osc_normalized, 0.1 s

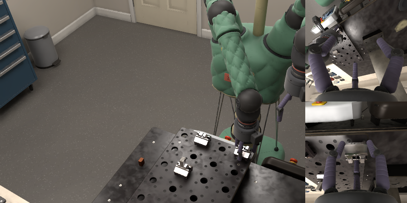R 595 170 28, -1 0 -100, -50 86 0, 61. L 620 311 298, 0 0 -100, 0 100 0, 102. Camera 1416 404 1024, -60 -45 -66, -52 85 -10

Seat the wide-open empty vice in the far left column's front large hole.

[-0.002, 0.001, -0.020, 0.000, 0.000, 0.000, -0.01, 0.000, 0.000, 0.000, 0.000, 0.000, 0.000, -1.00]
